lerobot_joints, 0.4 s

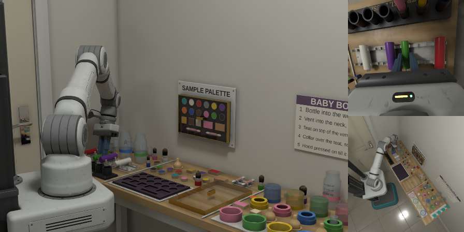R joints -56 59 69 6 73 -142, 373 511 27, -28 -24 -93, -29 95 -15, 18. Torso joints 527. Base. Camera -371 -1378 613, 48 85 -21, 87 -50 0
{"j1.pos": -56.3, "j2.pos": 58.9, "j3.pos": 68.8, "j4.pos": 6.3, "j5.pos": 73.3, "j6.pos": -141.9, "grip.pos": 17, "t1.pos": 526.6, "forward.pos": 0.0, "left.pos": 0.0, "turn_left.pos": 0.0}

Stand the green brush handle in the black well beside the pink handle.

{"j1.pos": -57.6, "j2.pos": 52.3, "j3.pos": 75.6, "j4.pos": 2.7, "j5.pos": 68.2, "j6.pos": -138.5, "grip.pos": 0, "t1.pos": 526.7, "forward.pos": 0.0, "left.pos": 0.0, "turn_left.pos": 0.0}
